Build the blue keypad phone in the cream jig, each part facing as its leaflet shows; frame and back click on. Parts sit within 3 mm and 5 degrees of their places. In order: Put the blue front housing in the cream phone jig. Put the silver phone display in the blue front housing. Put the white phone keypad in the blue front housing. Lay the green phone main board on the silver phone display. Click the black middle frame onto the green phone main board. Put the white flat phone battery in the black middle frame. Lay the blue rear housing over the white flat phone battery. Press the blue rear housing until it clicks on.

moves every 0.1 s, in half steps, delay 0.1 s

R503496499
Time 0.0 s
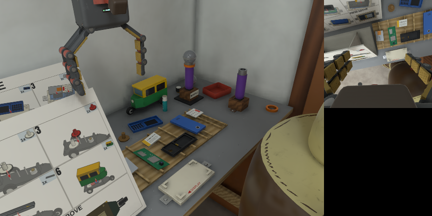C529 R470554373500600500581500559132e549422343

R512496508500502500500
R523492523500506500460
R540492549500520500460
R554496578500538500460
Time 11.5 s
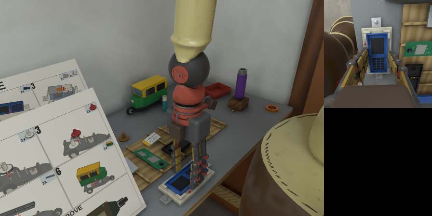C529 R510614368501600500428501569055e529443358

hold
R503496499
hold
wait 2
R503484499
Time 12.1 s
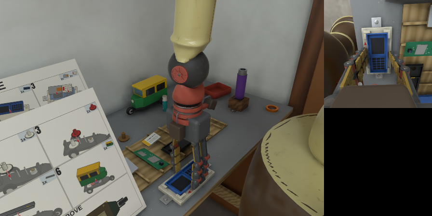C529 R510614368501600500428501569058e529442358

R499468502500500500510
R477456509499502502500
R452456518498504503500
R415468532496506502500
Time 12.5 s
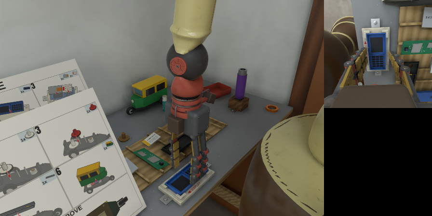C529 R507608369500600499428500570058e533437356

R393486541496508502500
R379498546495508504500
R386500543495508504500
R413502533497506505500
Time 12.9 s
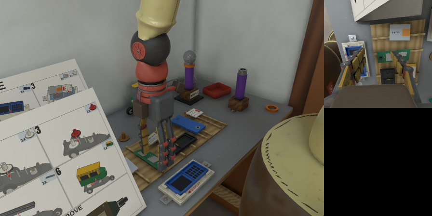C529 R481606378498600496433502574068e524443360

R446504519498504503500
R477502509
R493500503501502503500
R500498500
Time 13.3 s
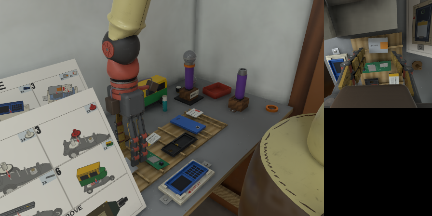C529 R473607381498600494434503575068e520446362

hold
hold
R499504494504498505500
R496510488505498506500
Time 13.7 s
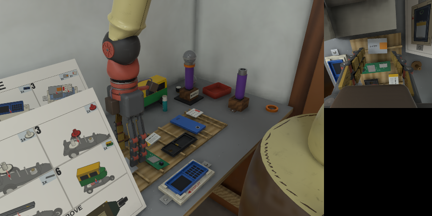C529 R472608381496600496434500576068e520446362

R498520489505500506500
R499528494
R501526498
R500516500
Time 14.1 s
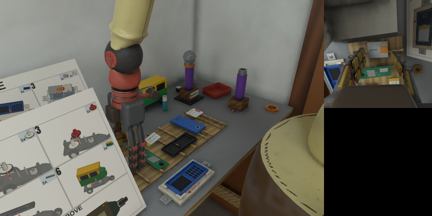C529 R471613379493600498434497575068e517449362

R500506500
hold
R504496498
R503496499500500500487
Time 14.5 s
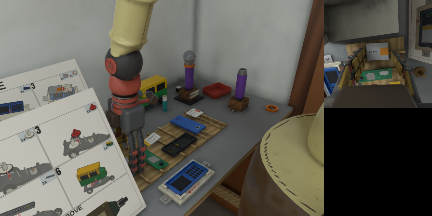C529 R471614379493600498434497575068e516450362

hold
hold
hold
hold
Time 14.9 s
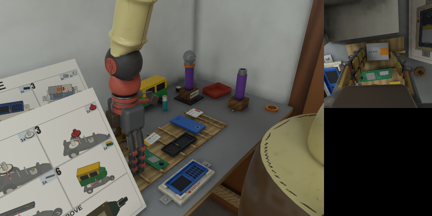C529 R471614379493600498434497575063e516450362

hold
hold
hold
R503498499502500501495
hold
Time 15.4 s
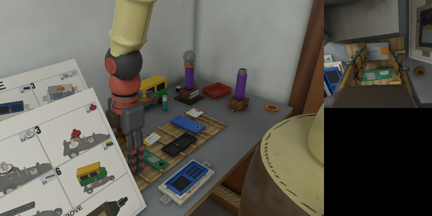C529 R471614379493600498435497576058e516450362

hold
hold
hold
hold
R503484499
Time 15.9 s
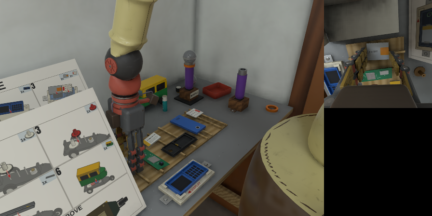C529 R471614379493600498435497576058e516450362

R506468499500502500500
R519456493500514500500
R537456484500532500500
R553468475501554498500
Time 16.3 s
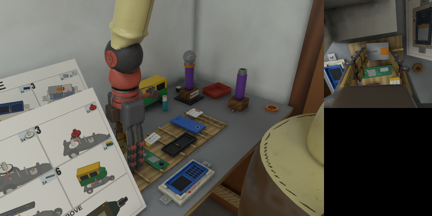C529 R475607378493600499444496583059e522443359

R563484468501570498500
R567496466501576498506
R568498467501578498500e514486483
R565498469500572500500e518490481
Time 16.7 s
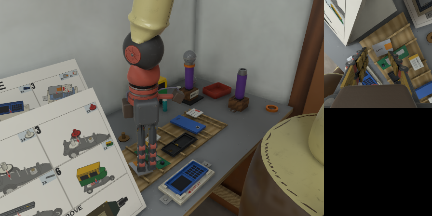C529 R486605372494600504487496599053e528438354

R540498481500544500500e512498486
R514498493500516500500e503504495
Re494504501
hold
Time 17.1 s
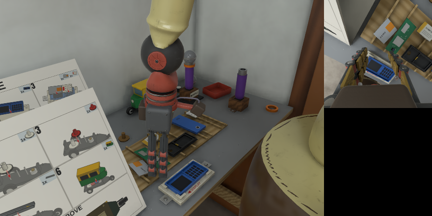C529 R493605369494600505514495599055e530438352

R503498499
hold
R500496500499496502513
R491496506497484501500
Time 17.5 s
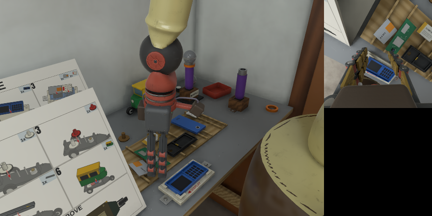C529 R493605369494600505513496599055e530438352

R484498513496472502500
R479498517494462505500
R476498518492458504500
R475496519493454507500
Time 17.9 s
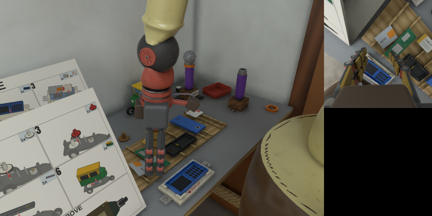C529 R489606372492600500492499600066e529439356

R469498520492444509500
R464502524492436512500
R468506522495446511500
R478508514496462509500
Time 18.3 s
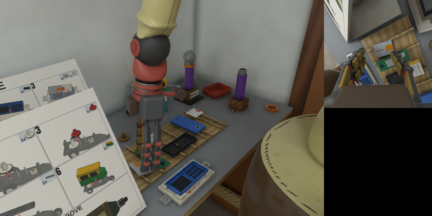C529 R482606376488599490453503588068e530444361

R491504506498480506500
R499500502501492503500
hold
hold
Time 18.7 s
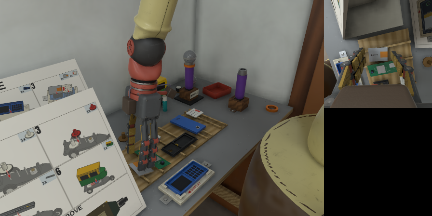C529 R479608377487598487441503581068e530446362

R503498499499500502500
hold
hold
hold
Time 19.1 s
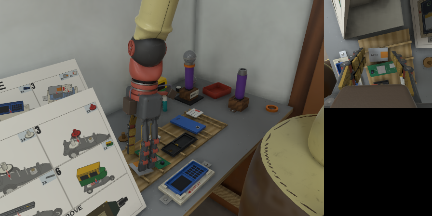C529 R479608377487598486441503581068e530447362

R502502501
R500510500
R501520498
R501528496
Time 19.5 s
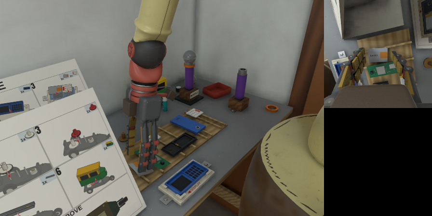C529 R479611378487598486441503581068e528449363

R501524496
R499514497
R501504498
hold
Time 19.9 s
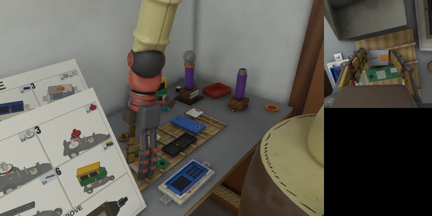C529 R479615377487598486441503581068e526452364

hold
R503496499500500500487
hold
hold
hold
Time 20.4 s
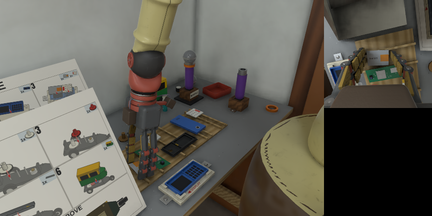C529 R479615377487598486441503581066e526452364

hold
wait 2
R503498499500500500495
hold
hold
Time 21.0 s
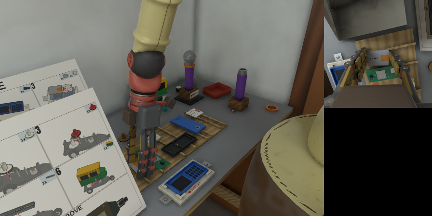C529 R479615377487598487441503581058e526452364

hold
hold
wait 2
R499488497
R499480494
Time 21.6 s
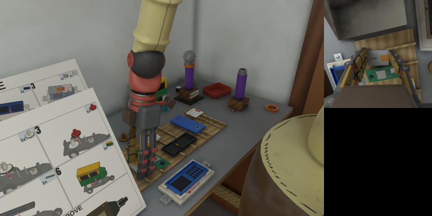C529 R478614377487598486441503581058e526451363

R499472497
R506472499500502500500
R514466500501514498500
R528466495501530496500
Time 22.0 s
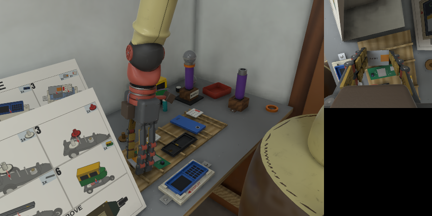C529 R479609376487598487445503583058e529447361

R539476485502550494500
R547488477503566492500
R551496474503574492500
R553498475503576495500
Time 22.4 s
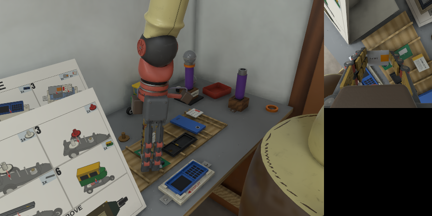C529 R488606373487599495487503599058e533440357

R553500475505576496500
R554498474504576498500
R551500474504576501500
R550504476503572502500
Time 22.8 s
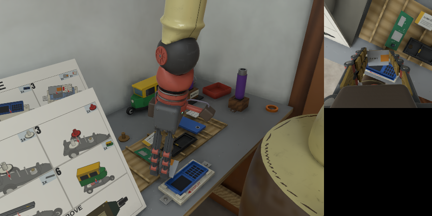C529 R499605368488599506542499591058e530435354

R542510480503558502500
R531516487502542504500
R516516494501522503500
R506512499e496516499
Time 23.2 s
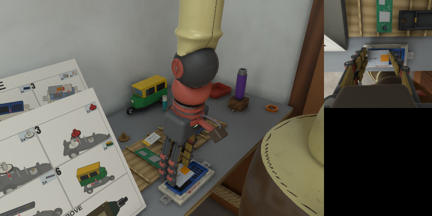C529 R505609365489599512569499573058e530438351

R502506501
hold
R503498499500500500500
hold
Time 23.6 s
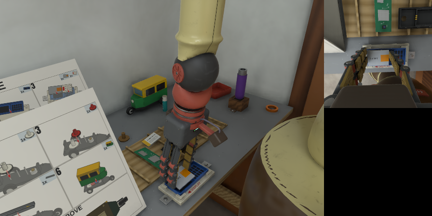C529 R505610365489599512569499573058e530439351

hold
hold
R503502499502500501500
R504506501
R504506501
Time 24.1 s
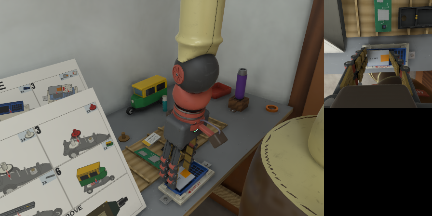C529 R505611365489599512569499573058e529440351

R503504499
R502502497500502500500
R502498494
R503498495498500499500
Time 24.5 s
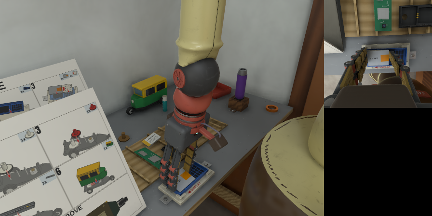C529 R505612364489599512569499572058e528440350

R503498495497500498500
R503500499493500496500
R502500501490500493500
R503500499
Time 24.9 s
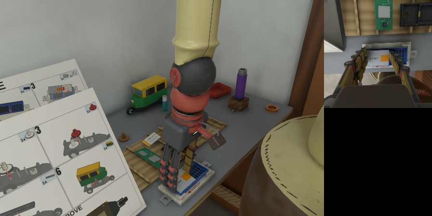C529 R505612364493599508569499572058e525440353

hold
hold
R502498497500500500510
R501498498498500499507
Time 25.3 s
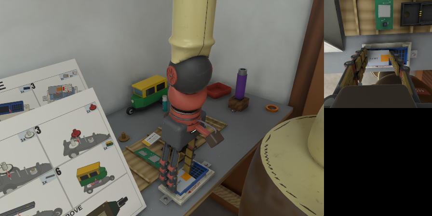C529 R505612364493599508569499572058e525440353

hold
hold
hold
R503498499
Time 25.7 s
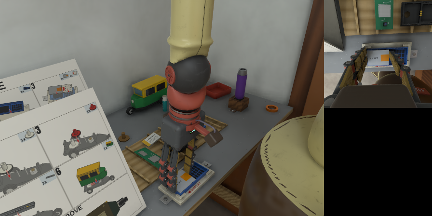C529 R505612364494600507569499572065e524440354

hold
hold
R503498499
hold
hold
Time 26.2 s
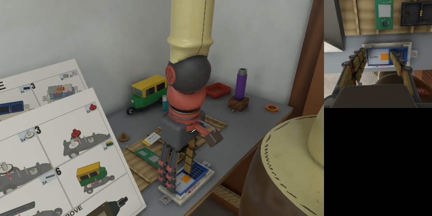C529 R505613364494600507569499572065e524440354

R504486498
R504478498
R503482499
hold
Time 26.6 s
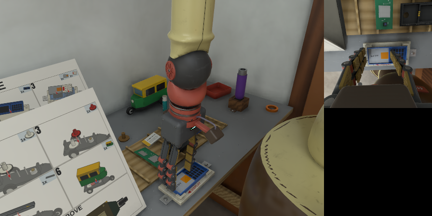C529 R505610364494600507569500572065e525437354

hold
R503498499501500503500
hold
R503496499
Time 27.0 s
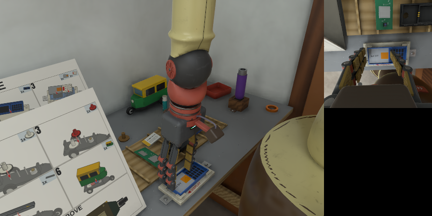C529 R505610364493599507569500572065e527438353

hold
hold
hold
hold
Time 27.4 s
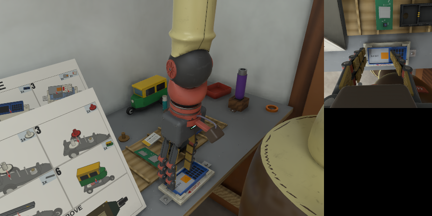C529 R505610364493600507569500572065e526438353

R503498499
Re528510487
Re532510485
Re535510485
Re538512483
Re542512480
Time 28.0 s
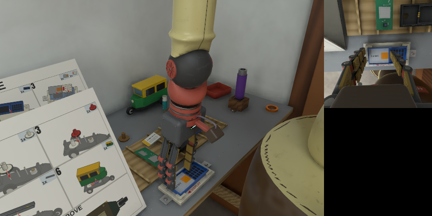C529 R505610364493599507569500572065e526438353

Re546514478
R502496501502500501490
R506486516499508502500e509492508
R514474536497520501500e518482524
R520474560497534501500e534486532
R524486579497544501500
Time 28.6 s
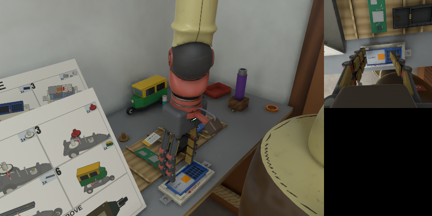C529 R506607369493600507575501566058e530435356

R529490600494554501500
R529484611494560501500
R531492608494556501500
R527500588497546501500
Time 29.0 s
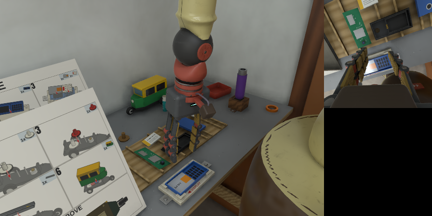C529 R510606386494600505592503539055e530434371

R520498567499538497500
R519492561501536498500e515504532
R511492544501524498500
hold
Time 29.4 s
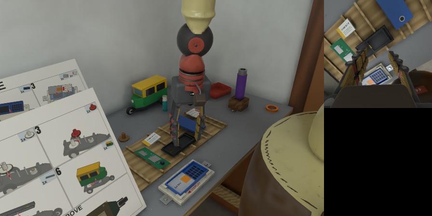C529 R514607397497600506598502518055e532436378

hold
hold
hold
hold
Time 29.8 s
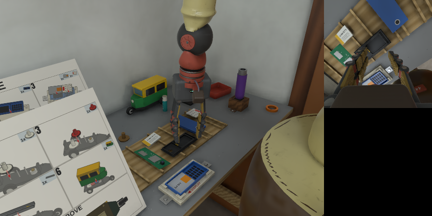C529 R513606399497600506599502515055e533435378

R502496501
R499496504502502501500
R496496509502504504500
R493494514504504505500
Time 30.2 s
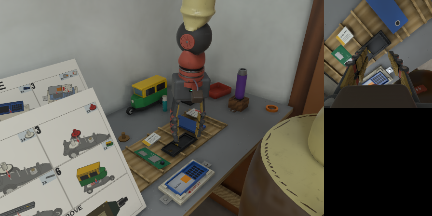C529 R513606400496600506599503514055e534435378

R489492519505504506500
R485490526507506507500
R481488531506506509500
R478486533508508510500
